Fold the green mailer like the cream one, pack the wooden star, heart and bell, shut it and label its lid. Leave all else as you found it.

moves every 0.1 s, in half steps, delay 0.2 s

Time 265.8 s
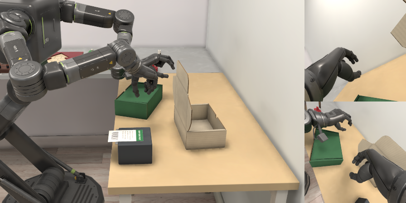C523 R489623557495598518580493560031t514524624i523570625m506570625r490540566l478539560e404590498 L518624621584553512447585492032t515476624i524430625m506430625r490460566l479461560e465582682

B477448493
B475443492
B474439492
B472437492
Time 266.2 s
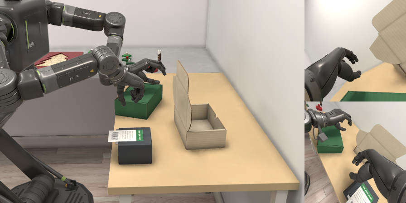C523 R475623534495598518581493558031t514524624i523570625m506570625r490540566l478539560e387590475 L505624597584553510447585493032t515476624i524430625m506430625r490460566l479461560e452582657

B471434491
B471433491
B471435491
L501498504500498500500 B471435491
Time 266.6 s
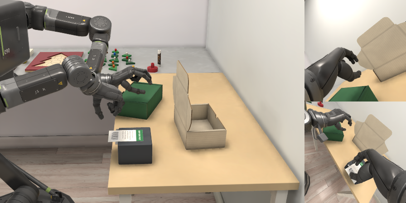C523 R459623510496598518582493556031t514524624i523570625m506570625r490540566l478539560e372590456 L491624573584553508447585495032t515476624i524430625m506430625r490460566l479461560e441582637

R499498504 B472437491
B474440492
B476445493
B478449493
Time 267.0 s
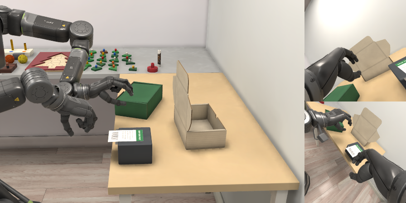C523 R438623479496598519584493554031t514524624i523570625m506570625r490540566l478539560e348590425 L471624541584553507447585496032t515476624i524430625m506430625r490460566l479461560e422582604

L502500507 B480454493
B483461494
B486467496
B488474497
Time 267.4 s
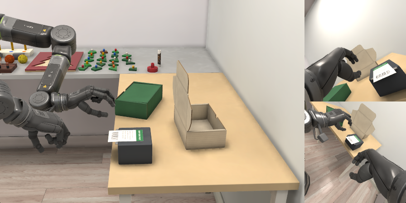C523 R424623459497598519585493552031t514524624i523570625m506570625r490540566l478539560e333590408 L458624520585553505447585497032t515476624i524430625m506430625r490460566l479461560e410582585

B492482498
B496490498
hold
hold
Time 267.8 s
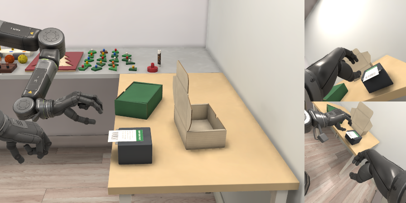C523 R416623450497598519585493552031t514524624i523570625m506570625r490540566l478539560e327590401 L451624510585553505447585497032t515476624i524430625m506430625r490460566l479461560e405582577

hold
hold
hold
hold
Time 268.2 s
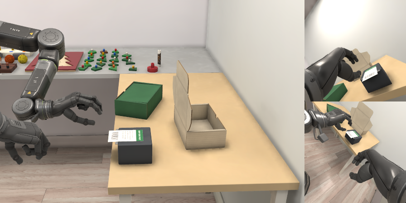C523 R417623450497598519585493552031t514524624i523570625m506570625r490540566l478539560e327590401 L452624511584553504447585497032t515476624i524430625m506430625r490460566l479461560e405582577

hold
hold
hold
L499538502e492536498
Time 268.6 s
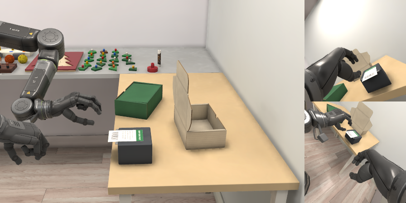C523 R416623449497598519585493551031t514524624i523570625m506570625r490540566l478539560e326590400 L451624510585553504447585498032t515476624i524430625m506430625r490460566l479461560e405582577

L503576499500502500500e480580502
L511598499e472596503
L524578504e472580503
L542550505e478552503
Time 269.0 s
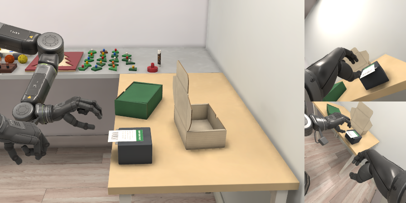C523 R416623449497598519585493551031t514524624i523570625m506570625r490540566l478539560e327590400 L452633510584553504447585498032t515476624i524430625m506430625r490460566l479461560e402594577

L555526505e489526501
L558506504e497506495
L549500503e502498492
L528496503e501496496
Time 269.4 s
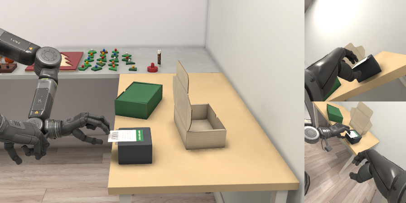C523 R416623449497598519585493551031t514524624i523570625m506570625r490540566l478539560e326590400 L461642510585553504447585498032t515476624i524430625m506430625r490460566l479461560e400600577

L511498504e501498498
hold
Lt500498500i500502500m500502500
Lt500496500i500504500m500504500
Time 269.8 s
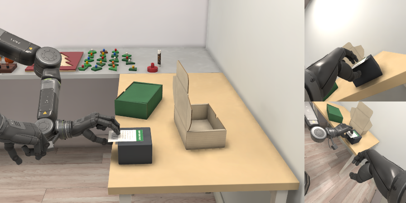C523 R416623449497598519585493551031t514524624i523570625m506570625r490540566l478539560e326590400 L466642510585553504447585498032t515476624i524430625m506430625r490460566l479461560e400600576

Lt500496500i500504500m500504500
Lt500496500i500504500m500504500
Lt500497500i500504500m500504500
Lt500497500i500504500m500504500
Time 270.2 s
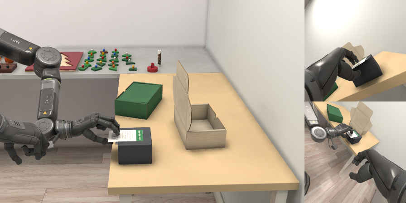C523 R416623449497598519585493551031t514524624i523570625m506570625r490540566l478539560e326590400 L466643510585553504447585498025t515473624i524434625m506433625r490460566l479461560e400600576

Lt500497500i500504500m500504500
Lt500497500i500504500m500504500
Lt499497500i500505500m500505500
Lt499497500i500505500m500505500
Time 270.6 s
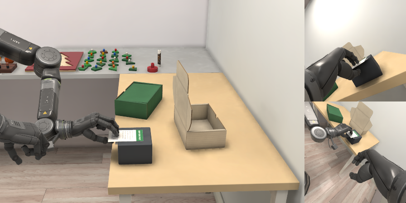C523 R416623449497598519585493551031t514524624i523570625m506570625r490540566l478539560e326590400 L466643510585553504447585498015t516469624i524439625m506439625r490460566l479461560e400600576

Lt500496500i500499500m500499500
Lm500499500
Lt500496500
Lt500496500
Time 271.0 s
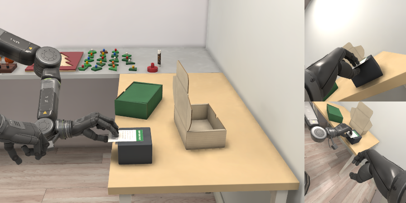C523 R416623449497598519585493551031t514524624i523570625m506570625r490540566l478539560e326590401 L466642510585553504447585498009t515465624i524441626m506440626r490460566l479461560e400600576

Lt500496500
Lt500496500
Lt500496500i500501500
Lt500497499i499503499m500503499l500500499
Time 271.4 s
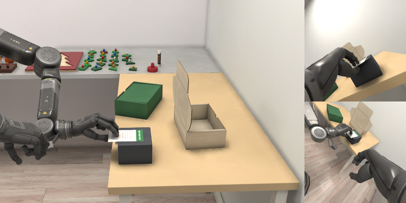C523 R416623449497598519585493551031t514524624i523570625m506570625r490540566l478539560e326590401 L466643510585553504447585498006t515461624i524439626m506440626r490460566l479461560e400600576

Lt502486494i498509497m500509496r500500497l500500498
Lt503476488i498514495m499514493l501500497
Lt503476487i498515494m499515492r500500497
Lr500500497l501499497
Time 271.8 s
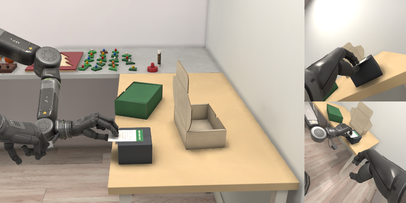C523 R416623449497598519585493551031t514524624i523570625m506570625r490540566l478539560e326590401 L466642510585553504447585498000t515456623i523441625m506441625r490460566l478461559e400600576

Lt503480489r500500497
L497502501m499515493r500500497l500500498
Lt502480490r500500497l500500498
hold
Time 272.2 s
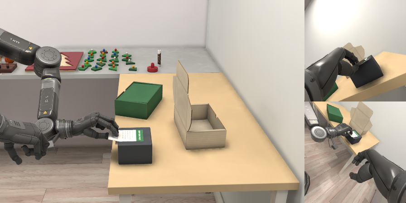C523 R416623449497598519585493551031t514524624i523570625m506570625r490540566l478539560e327590401 L466642510585553504447585498000t516453622i524442625m507441625r490460561l479460555e400600576

L497494501r500499497l500499498
L497478501
L496454501
L492428499t502477488r499499499l500499498
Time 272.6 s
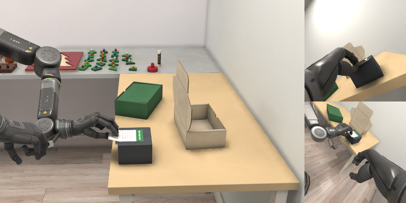C523 R416623449497598519585493551031t514524624i523570625m506570625r490540566l478539560e327590401 L466641511585553504447585498000t516454622i524443625m508443625r490459558l479459553e400599577

L485402500i498508497m498508496e519450519
L479402501t503474486r500499499e519446521
L479398501i498509496r500499499e517444518
L476400503t503475487i498510496e515448519
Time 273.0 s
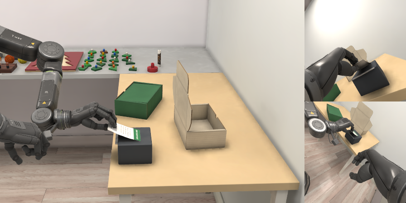C523 R416623449497598519585493552031t514524624i523570625m506570625r490540566l478539560e326590400 L464629510585553504447585498000t516456623i523445624m507446624r490458557l478458551e403591581

L479420501e510460514
L487454502e504478506
hold
hold
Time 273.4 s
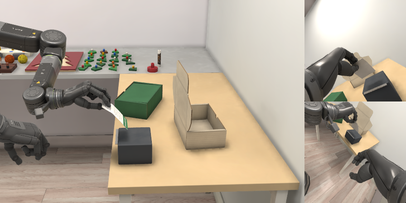C523 R416623449497598519585493551031t514524624i523570625m506570625r490540566l478539560e326590400 L460612510584553504447585498000t515455623i523445624m506446624r490457556l478458551e405583584

hold
hold
hold
B501503501
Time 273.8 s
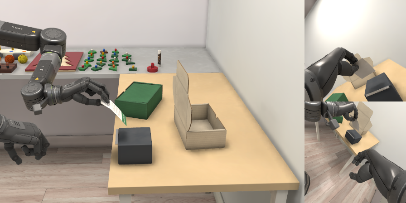C523 R416623449497598519585493551031t514524624i523570625m506570625r490540566l478539560e326590401 L460611510585553504447585498000t515455623i523445624m506446624r490457556l478458551e405583584

B503510505
B507521510
L501498509498500499500 B511532516
B514543520
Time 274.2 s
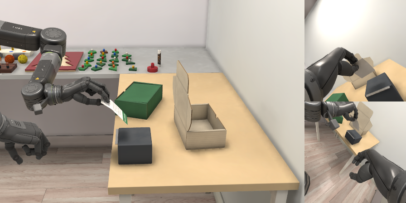C523 R417623450497598519585493552031t514524624i523570625m506570625r490540566l478539560e328590402 L461611511585553504447585498000t515455623i523445624m506446624r490457556l478458551e406583585

B517551525
B519558528
B520562530
B521566531
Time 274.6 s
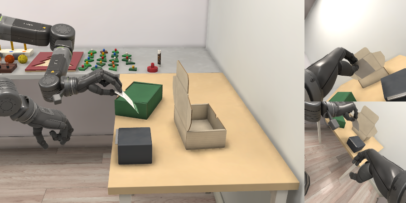C523 R431623472496598519582493557031t514524624i523570625m506570625r490540566l478539560e344590418 L471611535584553509447585494000t515455623i523445624m506446624r490457556l478458551e412583606

B521566531
B521565532
B519561530
B518556527
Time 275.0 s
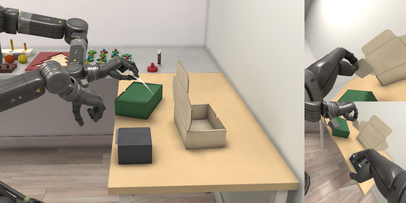C523 R450623507494598518577493564031t514524624i523570625m506570625r490540566l478539560e368590446 L484611574583553516448585490000t515455623i523445624m506446624r490457556l478458551e419583639

B516549524
B513540520
L499498497 B510530515
B506519509
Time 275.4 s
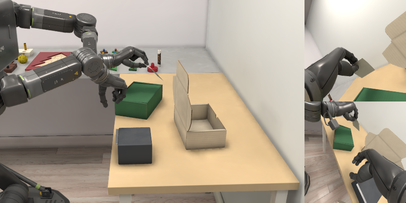C523 R464623541493598517572493570031t514524624i523570625m506570625r490540566l478539560e387590472 L493611610582553522449585486000t515455623i523445624m506446624r490457556l478458551e422583668

B503509504
Lt502476487r500499500
hold
hold
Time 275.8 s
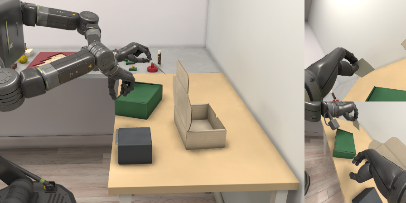C523 R468623554492598517569493572031t514524624i523570625m506570625r490540566l478539560e394590483 L495611624581553525449585484000t515455623i523445624m506446624r490457556l478458551e423583680

hold
hold
hold
hold
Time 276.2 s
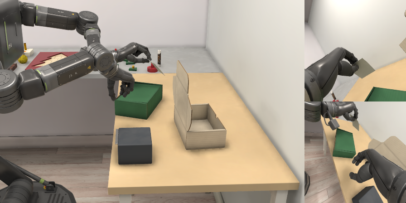C523 R468623553492598517569493572031t514524624i523570625m506570625r490540566l478539560e394590483 L495611623581553525449585484000t515455623i523445624m506445624r490457556l478458551e423583680

hold
R511502525497496497500t501503500i500498500m500497500 L491502495500514500500
R524506550493492496500t501509500i500493500m500492500 L486508491500528500500
R532510569491490495500t500512500i500489500m500488500 L480516485500536500500
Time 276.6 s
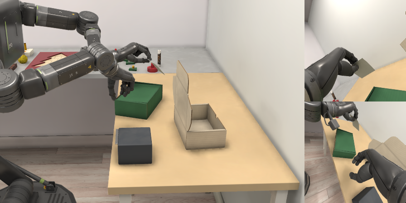C523 R468623553492598517569493572031t514524624i523570625m506570625r490540566l478539560e395590483 L495611623581553525449585484000t515455623i523445624m506445624r490457556l478458551e423583681

R534510570491490495500t500505500i500494500m500498500 L475520481500538500500
R532510565491492495500t501508498i500497499m500496498r500500499l501500499 L469524471500538500500e491496529
R532510563491492495500t500501500i500498500m500497500r501500500l501500500 L464526467500538500500e490498526
R530510564491492495500t500503499i500498500m500498500 L468526469498538499500e490496524
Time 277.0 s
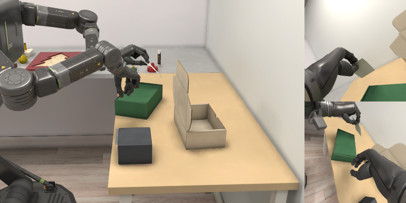C523 R475626565494599512564495576012t515534624i523560625m506561625r490540566l478539560e405593493 L492615619585553506447585496000t515455623i523445624m506445624r490457556l478458551e420583688

R532510565494492494500t501513495i499493498m499494497r500500498l500500498 L472526476498538499500
R529512566494492494500t500500501i500499500m500499500r499500500l500499500 L480524485500538500500
R529512566493494496500t500501500i500499500m500498500r499500500l500499500 L482522490500536500500
R529512568493494496500t501508497i499496499m500495499r500500498l500500498 L485528495500524500500
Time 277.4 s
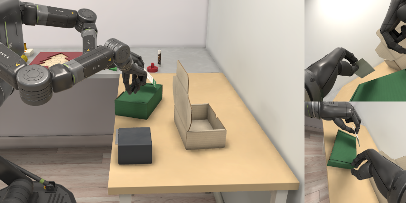C523 R481628576496600506560497580000t516543621i523556624m506556623r490540565l479539559e413593504 L486620612584553485448585509000t515455623i523445624m506445624r490457556l478458551e418583693

R527512565495496496500t500499500i500501500m500501500r500500501l500501500 L483536501500512500500e494514506
R527514565497496497500t500504499i500498499m500498499r500500499l500501499 L482538505e496518499
R526512563497496497500t499493503i501502501m500503502r500500502l500500502 L479534506e496518499
R523512560497496497500t500498501i500501501m500500501r500500501l500500501 L477532507t501476487i499511495m499508496e494522500
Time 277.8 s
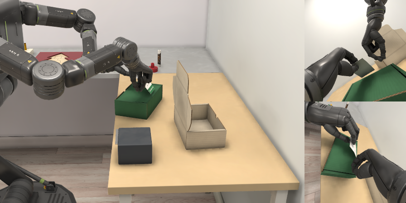C523 R486631587498600502557499582000t516544622i523555624m506554624r490540564l479539558e418593513 L484625611581553474450585516000t515455622i523445624m506445624r490457556l478458551e417584695

R520510555t500504498i500498499m500497499r500501498l501500498 L477532507e494522500
R518510550499498497500t500497501i500500501m500501501r500500501l501500500 L479530506e494520500
R516508543r500500501 L482530505e494522498
R512506535m500503501l500500502 L486524504e497516497
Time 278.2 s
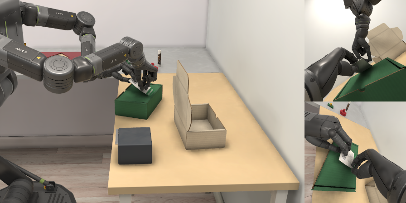C523 R491633599499600500555500583000t516542623i523556625m506554624r490540565l479539559e423593525 L480632612581553473450585517000t515455622i524445624m506445624r490457556l478458551e416587696

R508504526 L489518503
R503502516t500499500
hold
hold
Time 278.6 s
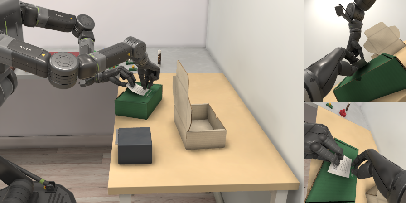C523 R494635606500600500555500584004t515537624i523557626m506557625r490540566l479539560e425592534 L477637613581553473450585517000t515455622i524445624m506445624r490457556l478458551e415591695

hold
hold
hold
R497498497 L499498497
